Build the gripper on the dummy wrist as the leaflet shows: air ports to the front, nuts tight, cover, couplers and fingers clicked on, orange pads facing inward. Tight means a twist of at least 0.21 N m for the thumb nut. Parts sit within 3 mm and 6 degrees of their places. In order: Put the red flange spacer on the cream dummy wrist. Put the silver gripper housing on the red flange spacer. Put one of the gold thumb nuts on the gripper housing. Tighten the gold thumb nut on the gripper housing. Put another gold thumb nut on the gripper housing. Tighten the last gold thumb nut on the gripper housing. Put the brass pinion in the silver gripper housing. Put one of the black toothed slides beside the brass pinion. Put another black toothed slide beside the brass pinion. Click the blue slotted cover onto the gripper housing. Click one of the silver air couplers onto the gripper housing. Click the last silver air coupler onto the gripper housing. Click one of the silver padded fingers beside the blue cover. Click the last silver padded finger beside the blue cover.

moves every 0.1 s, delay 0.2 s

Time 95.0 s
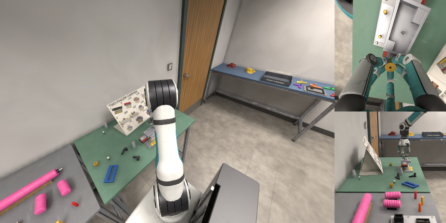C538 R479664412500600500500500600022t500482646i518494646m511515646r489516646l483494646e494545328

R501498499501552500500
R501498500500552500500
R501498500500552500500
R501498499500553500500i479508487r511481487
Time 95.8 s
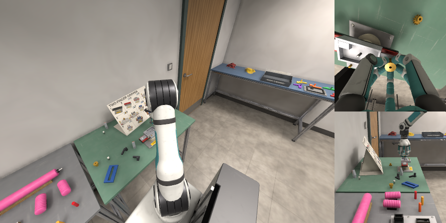C538 R479664412500600499600500500022t500482646i518493646m512515646r489516646l482495646e494546328

R501498500500538499500r511481487l520504488
R501498499500528499500i480511487m482485486r509480487l520502488
R501498499500525500500i483513488m481487487l522498488
R501498499500524500500i484515488m479488487r506478487l523496488
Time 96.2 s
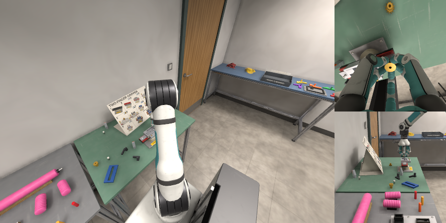C539 R479664412500600499584499445022t500482646i516490646m515512646r492517646l481499646e494546328

R501498499500524500500
R501498499501524500500i484516487m478489487l523494487
R501498499501524500500t501516491i484517487r505477487l524493487
R501498499500521500500t501516491i485518488m477490487l524492487
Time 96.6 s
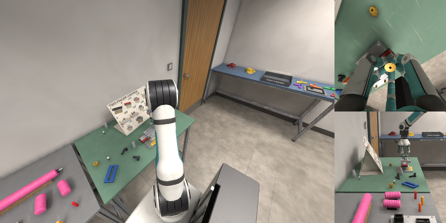C539 R479664412500600500559500419021t500482646i515490645m515512646r492517646l481499646e494545328

R501498499500512500500
Rt501516491i486519488m476491487r504476487l525490487
R501498499500502500500
Rt501516491i486520488m475492487r503475487l525489487
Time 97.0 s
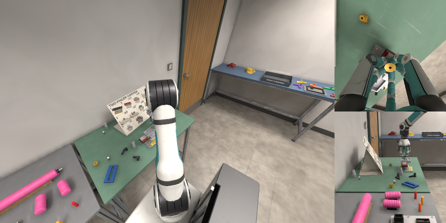C539 R479664412500600500544500410021t500482646i516491645m514512646r492517646l481498646e494545328

hold
hold
hold
R500498498
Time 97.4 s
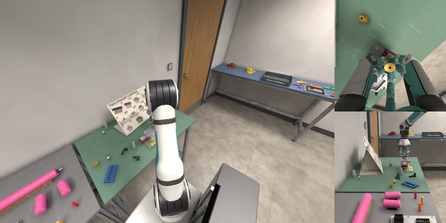C539 R479664412499600500544500410021t500482646i517495645m512513646r489516646l481496646e494545328

Rt500508496i491506495m489494494r504489494l514498494
Rt500501500i499500500m500499500r501500500l500501500
Rt500499500i500499500m501500500r500501500
Ri501500500m500501500l499499500
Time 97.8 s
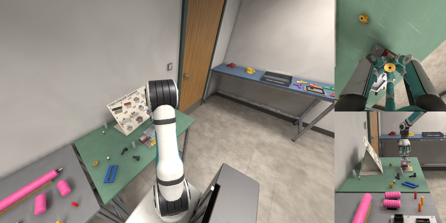C539 R479664412499600500543500410024t500480647i518493646m514513647r489517647l480496647e494545328

Rt500500499m499501499r499500499
Rt500499499i501501499m499502499l499498499
Rt500495499i504500499m501505499r497504499l496498499
Rt500494500i506500500m501507500r497504500l496497500
Rt500496500i506499500
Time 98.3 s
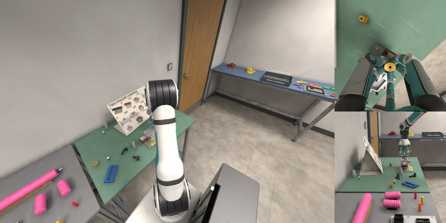C539 R479664412500600500543500410027t500479646i519493646m515515646r488518646l478495646e494545328

Ri503499501
Rl500499500
hold
hold
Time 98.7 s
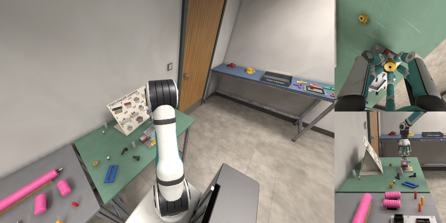C538 R479663412500600500542500409036t500474646i525492647m516521646r485521646l475492646e494545328

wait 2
R499488498t500498500i502499500m501501500r498501500l498499500
R496479496502498500500
R484477485508493501500
R472482474513488503500
R463487467517486504500
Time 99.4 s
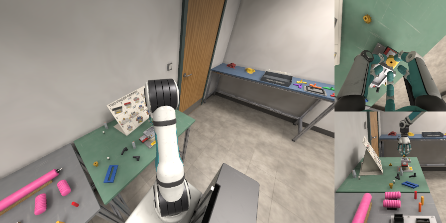C539 R475657409499600505546505412039t500472646i527491647m516522646r484522646l474491646e494542321

R460493465518485505500
R459496464517484505500
R460496465516484505500
R460496466513484505500
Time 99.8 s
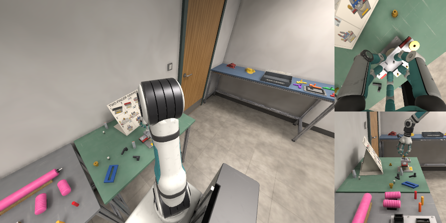C538 R456653394488594531566531431040t500472646i527491647m517522646r483522646l473491646e495534301

R460497466509483504500
R459499466506483503500
R459499467504484501500
R458499468502484500500
